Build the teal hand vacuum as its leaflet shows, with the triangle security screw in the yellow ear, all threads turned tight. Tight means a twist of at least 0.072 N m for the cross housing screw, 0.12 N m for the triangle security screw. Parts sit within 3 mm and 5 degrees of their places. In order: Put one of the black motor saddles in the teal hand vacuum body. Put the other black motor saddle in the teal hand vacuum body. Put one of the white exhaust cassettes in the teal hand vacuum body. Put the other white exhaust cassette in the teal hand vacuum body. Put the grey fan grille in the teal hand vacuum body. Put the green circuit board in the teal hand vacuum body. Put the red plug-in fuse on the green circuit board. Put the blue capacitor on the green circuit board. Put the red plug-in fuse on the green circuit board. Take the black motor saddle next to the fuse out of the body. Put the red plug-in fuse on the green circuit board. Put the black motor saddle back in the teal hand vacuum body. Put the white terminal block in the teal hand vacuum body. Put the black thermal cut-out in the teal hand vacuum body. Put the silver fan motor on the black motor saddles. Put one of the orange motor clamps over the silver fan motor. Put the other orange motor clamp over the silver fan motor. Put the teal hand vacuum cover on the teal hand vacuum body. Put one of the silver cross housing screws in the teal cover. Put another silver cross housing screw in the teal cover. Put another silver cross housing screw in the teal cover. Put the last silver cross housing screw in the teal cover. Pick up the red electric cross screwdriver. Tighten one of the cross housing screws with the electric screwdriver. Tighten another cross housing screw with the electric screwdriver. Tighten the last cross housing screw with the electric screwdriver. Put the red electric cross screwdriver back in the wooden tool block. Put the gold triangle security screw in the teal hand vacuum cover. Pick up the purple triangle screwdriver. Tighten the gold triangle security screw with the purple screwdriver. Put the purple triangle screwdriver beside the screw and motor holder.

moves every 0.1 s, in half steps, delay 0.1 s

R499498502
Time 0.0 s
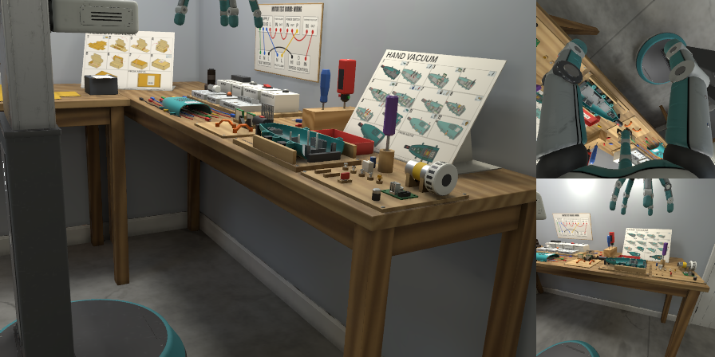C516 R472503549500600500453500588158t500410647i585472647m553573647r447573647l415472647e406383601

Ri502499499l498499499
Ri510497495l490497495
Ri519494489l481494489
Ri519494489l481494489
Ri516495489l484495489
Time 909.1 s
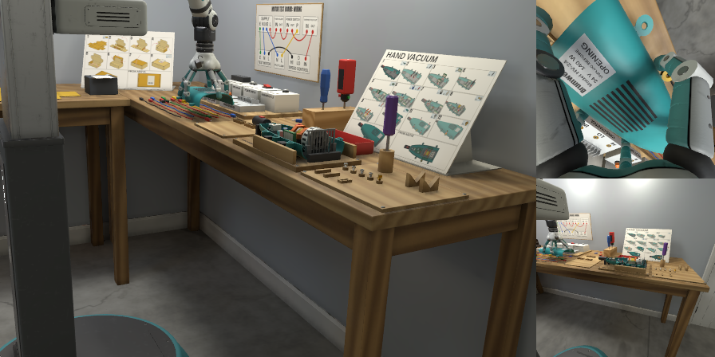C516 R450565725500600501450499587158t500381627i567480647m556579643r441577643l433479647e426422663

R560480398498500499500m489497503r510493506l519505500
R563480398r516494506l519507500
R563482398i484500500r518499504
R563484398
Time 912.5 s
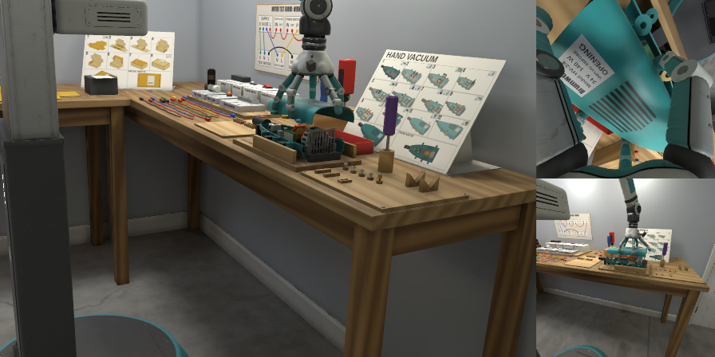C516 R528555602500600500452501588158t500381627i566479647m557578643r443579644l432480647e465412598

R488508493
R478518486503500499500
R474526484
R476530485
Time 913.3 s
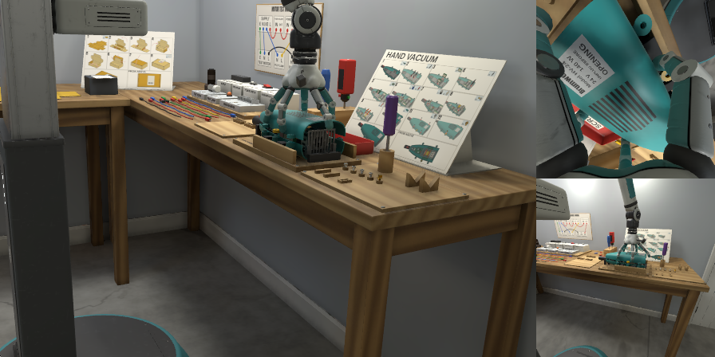C516 R523565598501600501452500588158t500381627i566479647m557578643r443579644l432480647e467416596

R498504499
R497504501
R497504501
hold
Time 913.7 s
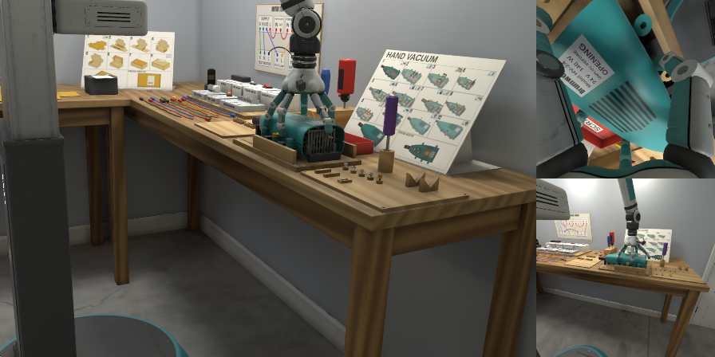C516 R523567598501600501452500588158t500381627i566479647m557578643r443579644l433480647e468417596

R498500499
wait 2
Ri509497500m508512491r492512491l491497500
Ri511496499m511514488r489515488
Ri512496499m511516487r488516486l490496499
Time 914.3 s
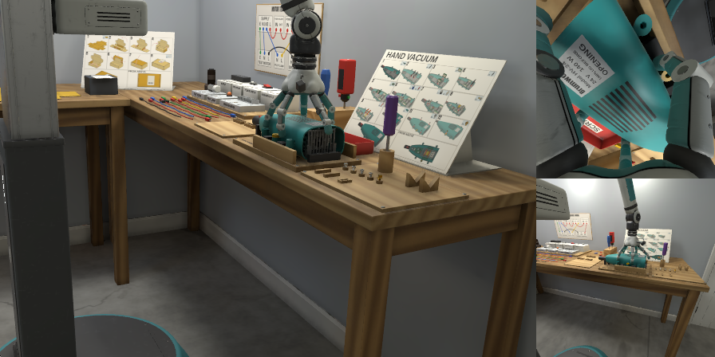C516 R523567598501600501452499588158t500381627i569479647m559582640r441583642l430480647e468417596

R498500499i510497499m507508492r492510489l491496499
Ri505498500l496497500
Ri501499501m501500500r496505494l499498500
Ri498500501m500500501
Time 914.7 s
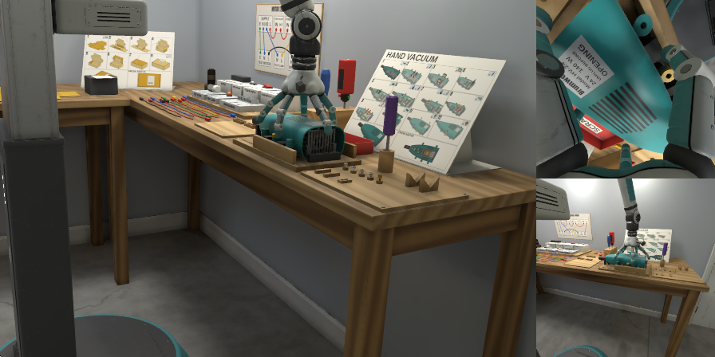C516 R523567598501600501452500588158t500381627i580475646m567593631r433593632l420475646e468417596

Rl502500500
Rm499499501r498502497
Ri499500500
hold
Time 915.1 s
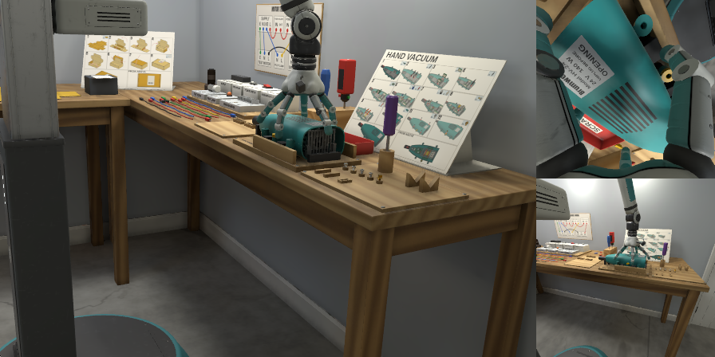C516 R523567598501600501452500588158t500381627i579475647m567593632r429597628l422475646e468417596

Rr499502497
R498496499
R498484499
R498470499
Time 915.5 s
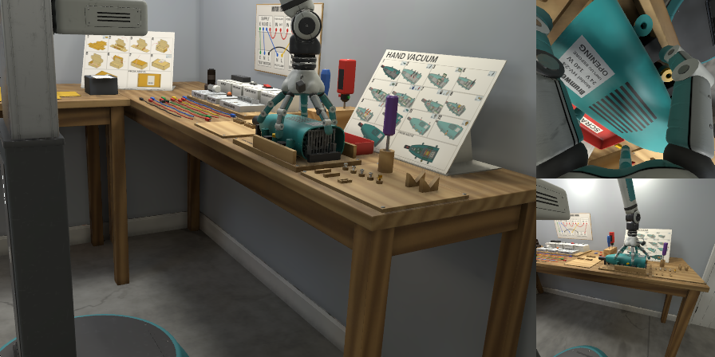C516 R523566598501600501452500588158t500381627i578475647m567592632r431595630l422475646e468416596

R497458501r497504495
R497456501
R498460499
R498468499r498503497
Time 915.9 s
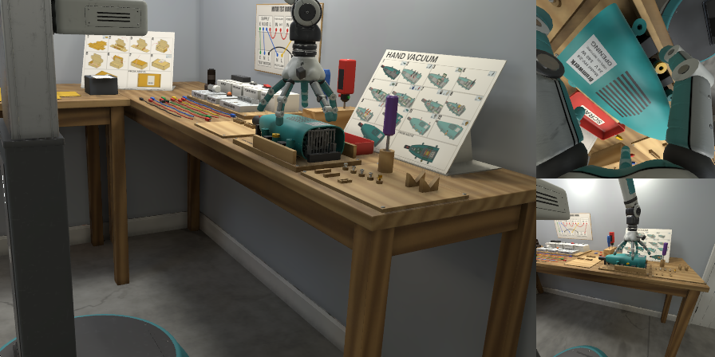C516 R523557598501600501452500588158t500381627i578475647m567592632r430596629l422475646e463411596

R498480499
Rr499501498
Rr501499501
Rr502497503
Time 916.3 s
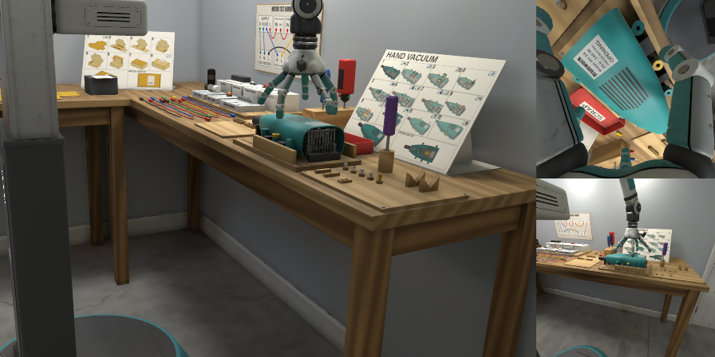C516 R523555598501600501452500588158t500381627i578475647m567592632r430597628l422475646e462409596

Rr503496504
Rt500504504i506498499m498497503r504494506l494498499
Rt500513511i518494494m494491508r508488510l484495495
Rt500522516i523492491m489485512r512483513l472491488
Rt500524516i523492489m488483512r513482513l473491486
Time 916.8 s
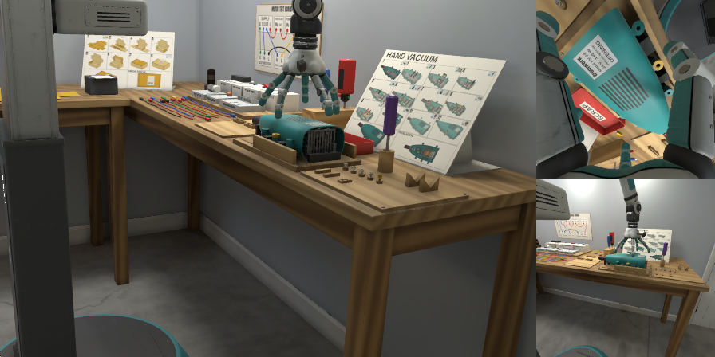C516 R523555598501600501452500588158t500392636i592470643m562586638r437586638l409470643e462409596

Rt500518510i520493487r510487509l479493487
Ri513496490
Rl495498496
Rm499499501
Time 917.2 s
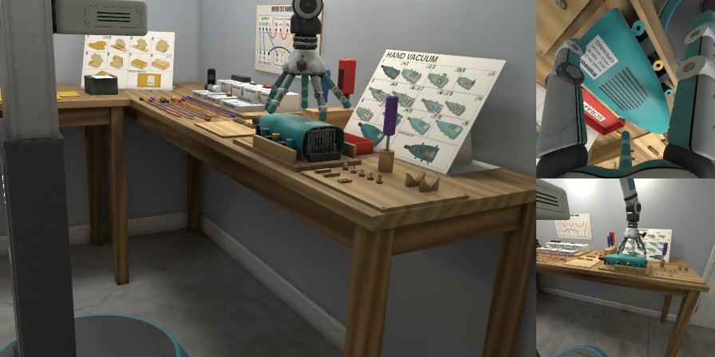C516 R523555598501600501452500588158t500410646i610464631m554574646r447574646l388463630e462409596

R498496499t500501500m498497500r502498500
R498480499500502500500t500505500m496495500r503495500
R500464493500504500500t500508500m494492500r505493500
R508462472500512500500t500510500i503499497m494492500r506492500
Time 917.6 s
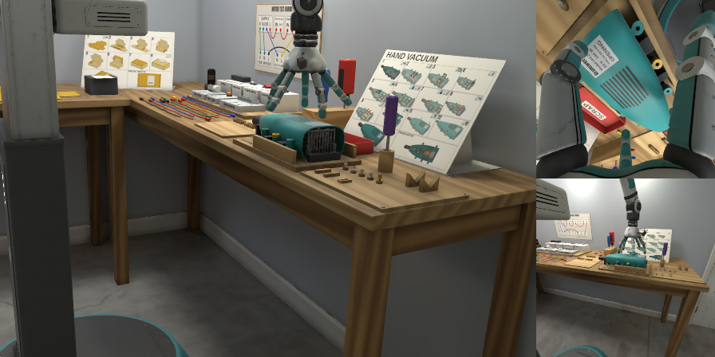C516 R523551598501600501453500588154t500415647i610464632m550568646r450569647l388463630e460407595

R515468448500520500500t500510500m494491500r506491500
R525480426499530502500t500508500m494491500r507491500
R530490410499540502500t500506500m493491500r507491500
R535502402499548502500t500505500m493491500r507491500
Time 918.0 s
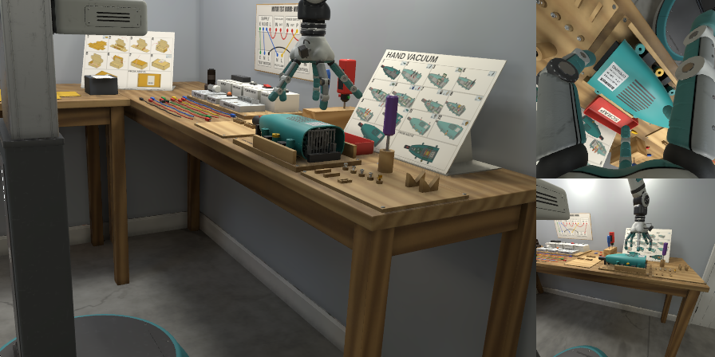C516 R528547583500600501474500596129t500426647i610464632m542558646r458558647l388463630e460407588

R538510397500550500500t500506500m493491500r507491500
R540520398500546500500t500507500m493490500r507490500
R539526402497540501500t500508500m493490500r507490500
R538538415497526501500t500508500m493490500r507490500
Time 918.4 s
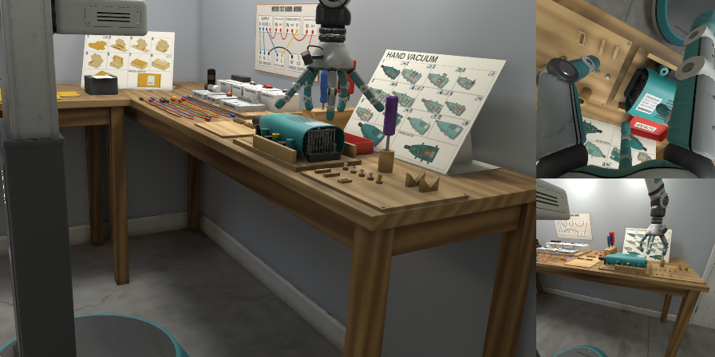C516 R537551561499600500508500600106t500434647i610464631m534547646r466547647l388463630e466417577

R536548433498512499500t500508500m493490500r507490500
R530558462t500509500m493490499r507490499
R523560489t500508500m493491495r507490495
R514554508t500509500m493491491r507490491
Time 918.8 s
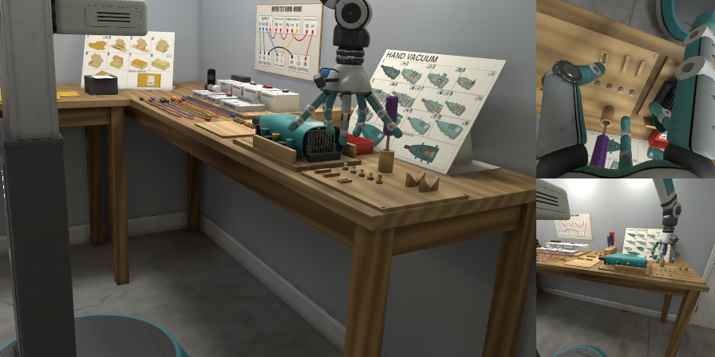C516 R544563551499600500514500599080t500444647i610464631m526535645r474536645l388463630e473431571

R505542522t500510500m493491489r506491489
R501530524t500511498m494492490r506492490
R499520521t500512494m494492494r506492494
R498508511t500512490m494491497r506491497
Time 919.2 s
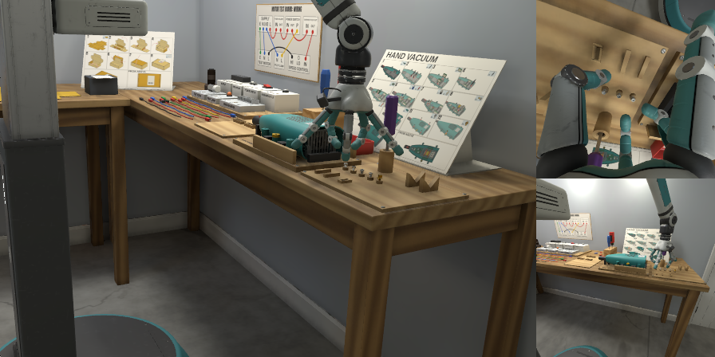C516 R545571555500600500513500599054t500457645i611464631m518525633r482525634l388463630e475436573

Rt500511488m494492499r506492499
R497498501t500510491m493491500r506491500
Rt500510495m497496500r503496500
Rt500508499m497496500r503496500
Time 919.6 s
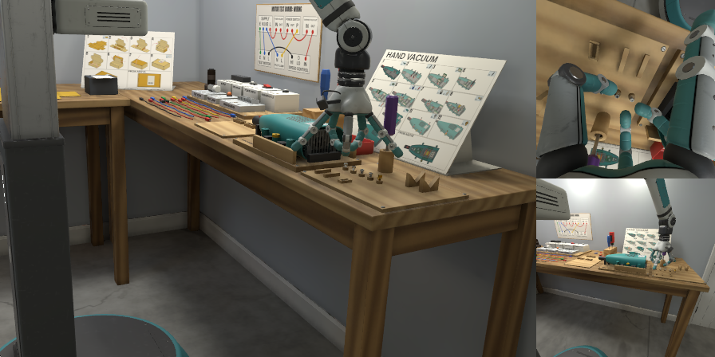C516 R545572556500600500513500599030t500470633i611464631m511516633r488516633l388463630e476436573

Rt500507500m498497500r502497500
Rt500505500
Rt500506500
Rt500506500
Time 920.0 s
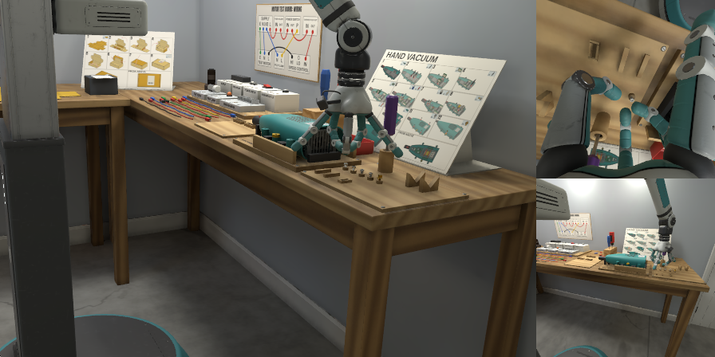C516 R545572556500600500513500599021t500478633i611464631m510513633r490513633l388463630e476436573

Rt500505500
Rt500502498m499498498r502498498
R499500506t500502500i503499497m500500499r500500499
R502508523
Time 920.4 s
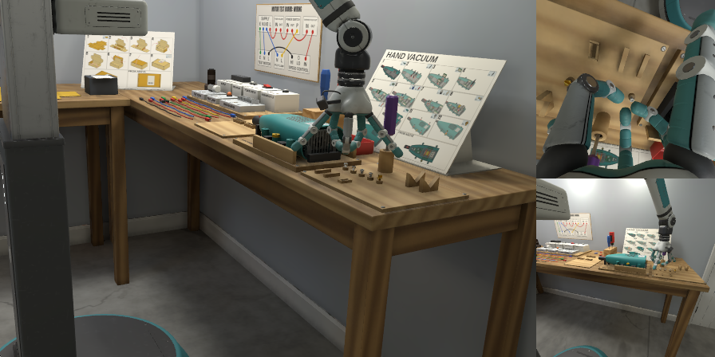C516 R546572556500600500513500599016t500483632i611464631m509512632r491512632l388463630e476436574

R507520535m501501501
R505532529
R501536514
R497532505
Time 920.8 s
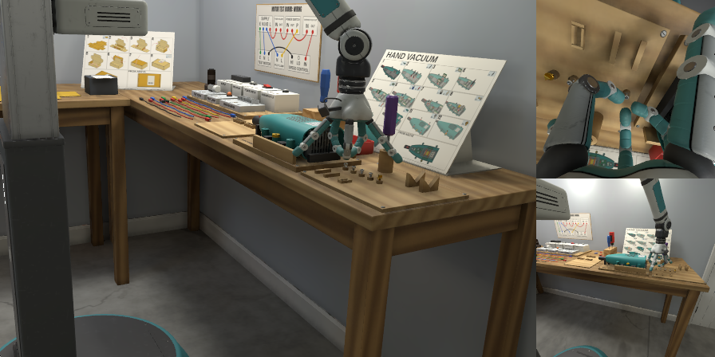C516 R547578562499600500513501599016t500484633i612464630m510513633r490513632l388463630e478442576

R499522502501500498500
hold
R497500501
hold
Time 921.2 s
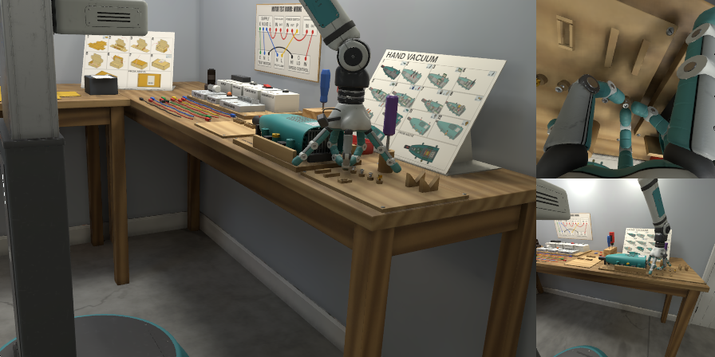C516 R547582562500600500513500599016t500484633i612464630m510513633r490513632l388463630e479444576

hold
Rt500503500i501500499m498498500r501499501
Rt500505500m497496500r503497501
Rt500505500
Rt500505500m497496500r503496500
Rt500505500m497496500r503495500
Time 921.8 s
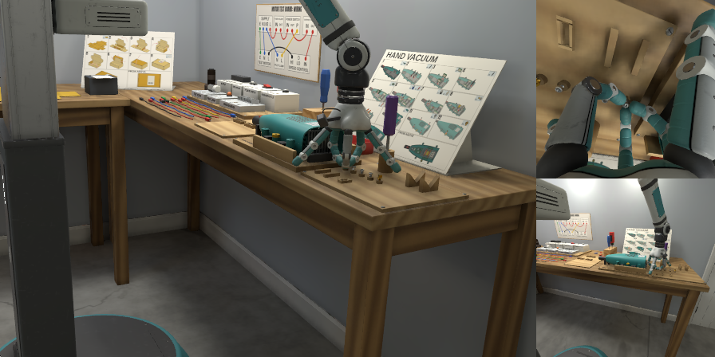C516 R547582562500600500513500599009t500489633i611464631m507510633r493511633l388463630e479444576

Rt500501499m497496499r503495499
Rt500502498i501499499m499499498r501498498
Rt500502497i499500500r501499497l502501502
R498494499i499500501l503501503
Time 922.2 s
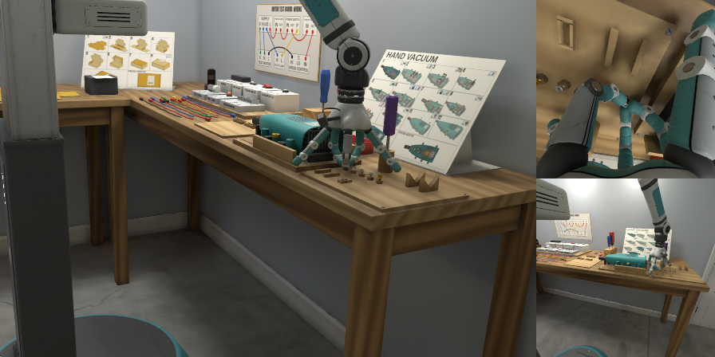C516 R547581562500600500513500599006t500489633i611464631m506508633r493509634l388463630e479444576

R498476499500502500500i498501502
R498456496500508500500i495502504l503501502
R495438490499520502500i498501502l502501502
R491428492496534502500
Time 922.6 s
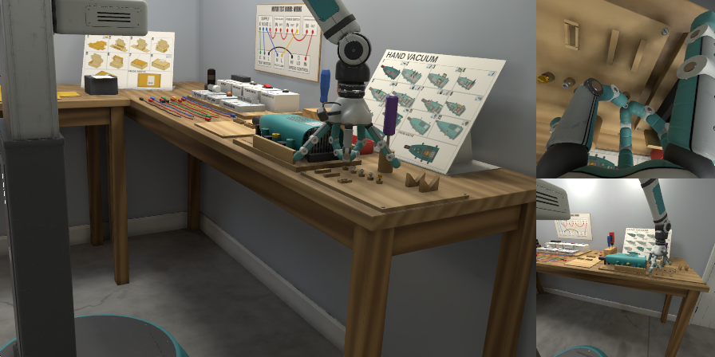C516 R547575561500600500518500598006t500490633i607465634m506509632r493509633l392465633e477438576

R483420513495548504500i499500501l503501502
R476420539494558506500i499500500l501500501
R473432563491564506500
R471448578490568505500i501500499l501501501
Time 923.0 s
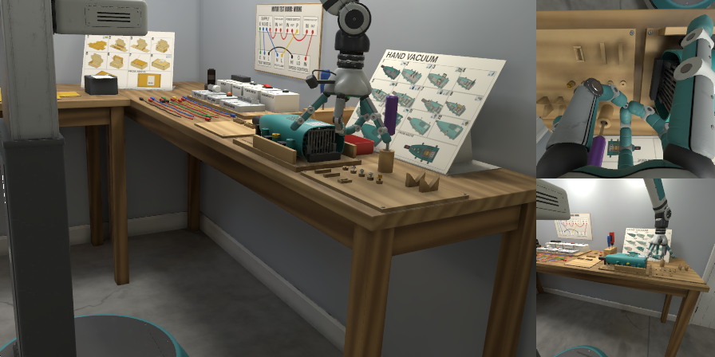C516 R543559566496600497553505584006t500490633i606465635m506509632r493509633l393465635e472425582

R471464585490570505500l500501500
R474474585489572503500
R475482586487572502500l500500499
R475488586487570502500l502500501
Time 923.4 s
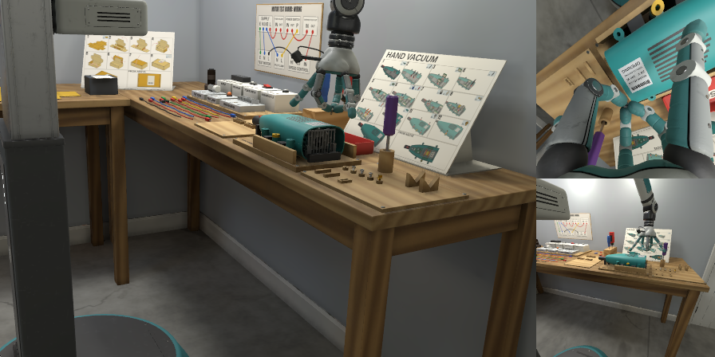C516 R537552584491599491588512545006t500490633i604466637m506509632r493509633l393466635e469419593

R474496588487570502500
R474502588486568501500
R475508586485564498500
R477514582487560499500
